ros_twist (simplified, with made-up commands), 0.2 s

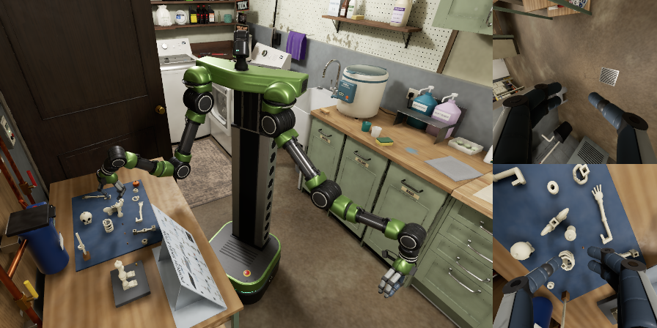R 549 -403 164, 0 1 -100, -53 85 1, 37, tips 0 -27 145, 12 27 147, -12 27 146. L 329 834 107, 61 -17 -78, -65 46 -61, 40, tips 0 29 146, 12 -28 147, -12 -28 147. Base. Camera 1127 684 1069, -72 -42 -55, -52 85 2

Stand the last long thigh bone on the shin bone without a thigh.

right_twist: {linear: {x: -0.017, y: -0.022, z: -0.099}, angular: {x: 0.03, y: -0.01, z: -0.04}}
right_gripper: {position: 0.037}
right_thumb: {thumb_x: 0.000, thumb_y: 0.000, thumb_z: 0.000}
right_index: {index_x: 0.000, index_y: 0.000, index_z: 0.000}
right_middle: {middle_x: 0.000, middle_y: 0.000, middle_z: 0.000}
left_twist: {linear: {x: 0.000, y: 0.000, z: 0.000}, angular: {x: 0.00, y: 0.00, z: 0.00}}
left_gripper: {position: 0.040}
left_thumb: {thumb_x: 0.000, thumb_y: 0.000, thumb_z: 0.000}
left_index: {index_x: 0.000, index_y: 0.000, index_z: 0.000}
left_middle: {middle_x: 0.000, middle_y: 0.000, middle_z: 0.000}
cmd_vel: {linear: {x: 0.000, y: 0.000}, angular: {z: 0.00}}
